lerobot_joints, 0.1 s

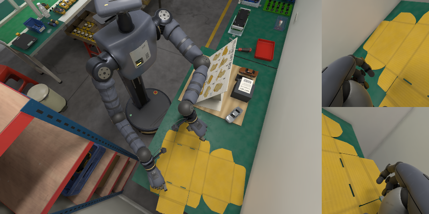R joints 17 17 6 89 2 -54 14, 639 -395 848, 29 -11 -95, 90 -29 31, 42, tips 15 7 121, 15 83 118, 6 43 75, -10 40 66, -21 39 60. L joints 71 1 -75 76 33 -87 72, 605 -82 957, -2 0 -100, -100 -4 2, 42, tips 15 -6 122, 15 -83 118, 6 -43 75, -10 -40 66, -21 -39 60. Torso joints 720. Base. Camera 648 -331 1815, -32 26 -91, 72 70 -6
{"right_j1.pos": 17.5, "right_j2.pos": 16.5, "right_j3.pos": 5.5, "right_j4.pos": 88.6, "right_j5.pos": 1.6, "right_j6.pos": -53.7, "right_j7.pos": 14.0, "right_grip.pos": 43, "right_thumb_x.pos": 15.4, "right_thumb_y.pos": 6.6, "right_thumb_z.pos": 121.4, "right_index_x.pos": 15.1, "right_index_y.pos": 83.2, "right_index_z.pos": 117.6, "right_middle_x.pos": 6.3, "right_middle_y.pos": 43.4, "right_middle_z.pos": 74.7, "right_ring_x.pos": -10.3, "right_ring_y.pos": 40.5, "right_ring_z.pos": 66.2, "right_little_x.pos": -21.1, "right_little_y.pos": 39.3, "right_little_z.pos": 59.5, "left_j1.pos": 70.7, "left_j2.pos": 1.2, "left_j3.pos": -75.4, "left_j4.pos": 76.0, "left_j5.pos": 33.3, "left_j6.pos": -87.0, "left_j7.pos": 71.6, "left_grip.pos": 44, "left_thumb_x.pos": 15.4, "left_thumb_y.pos": -6.3, "left_thumb_z.pos": 122.0, "left_index_x.pos": 15.1, "left_index_y.pos": -83.3, "left_index_z.pos": 118.1, "left_middle_x.pos": 6.3, "left_middle_y.pos": -43.3, "left_middle_z.pos": 74.7, "left_ring_x.pos": -10.1, "left_ring_y.pos": -39.9, "left_ring_z.pos": 66.2, "left_little_x.pos": -21.1, "left_little_y.pos": -38.7, "left_little_z.pos": 59.7, "t1.pos": 720.5, "forward.pos": 0.0, "left.pos": 0.0, "turn_left.pos": 0.0}

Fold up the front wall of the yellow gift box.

{"right_j1.pos": 21.1, "right_j2.pos": 16.2, "right_j3.pos": 5.2, "right_j4.pos": 83.9, "right_j5.pos": -0.6, "right_j6.pos": -54.8, "right_j7.pos": 14.7, "right_grip.pos": 32, "right_thumb_x.pos": 15.4, "right_thumb_y.pos": 15.5, "right_thumb_z.pos": 106.4, "right_index_x.pos": 15.1, "right_index_y.pos": 80.2, "right_index_z.pos": 109.5, "right_middle_x.pos": 6.3, "right_middle_y.pos": 43.4, "right_middle_z.pos": 74.6, "right_ring_x.pos": -10.4, "right_ring_y.pos": 40.6, "right_ring_z.pos": 66.2, "right_little_x.pos": -20.7, "right_little_y.pos": 39.3, "right_little_z.pos": 59.3, "left_j1.pos": 68.7, "left_j2.pos": 2.3, "left_j3.pos": -75.4, "left_j4.pos": 75.8, "left_j5.pos": 32.5, "left_j6.pos": -86.1, "left_j7.pos": 72.9, "left_grip.pos": 32, "left_thumb_x.pos": 15.4, "left_thumb_y.pos": -16.2, "left_thumb_z.pos": 107.0, "left_index_x.pos": 15.0, "left_index_y.pos": -80.3, "left_index_z.pos": 110.1, "left_middle_x.pos": 6.3, "left_middle_y.pos": -43.3, "left_middle_z.pos": 74.6, "left_ring_x.pos": -10.1, "left_ring_y.pos": -39.7, "left_ring_z.pos": 65.9, "left_little_x.pos": -20.7, "left_little_y.pos": -38.5, "left_little_z.pos": 59.3, "t1.pos": 720.5, "forward.pos": 0.0, "left.pos": 0.0, "turn_left.pos": 0.0}
